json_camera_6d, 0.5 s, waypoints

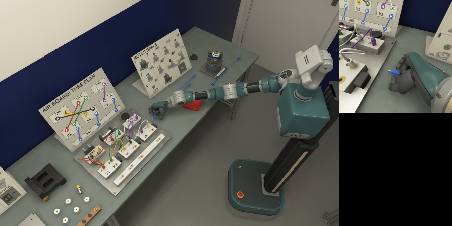R -93 29 1607, -31 84 44, -78 -49 38, 15, tips 17 26 106, 17 68 107, 7 44 75, -10 41 66, -21 39 60. Base. Camera 2100, 0 -62 -79
{"arm": {"position": [-0.093, 0.029, 1.607], "rotation": [-0.536, 0.227, -0.813, -0.784, -0.490, 0.380], "gripper": 0.015, "thumb": [0.017, 0.026, 0.106], "index": [0.017, 0.068, 0.107], "middle": [0.007, 0.044, 0.075], "ring": [-0.010, 0.041, 0.066], "little": [-0.021, 0.039, 0.060]}, "base": [0.000, 0.000, 0.000]}

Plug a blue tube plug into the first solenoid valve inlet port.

{"arm": {"position": [-0.092, 0.031, 1.610], "rotation": [-0.539, 0.228, -0.811, -0.784, -0.489, 0.384], "gripper": 0.006, "thumb": [0.017, 0.032, 0.107], "index": [0.018, 0.060, 0.108], "middle": [0.007, 0.044, 0.075], "ring": [-0.010, 0.041, 0.066], "little": [-0.021, 0.039, 0.060]}, "base": [0.000, 0.000, 0.000]}
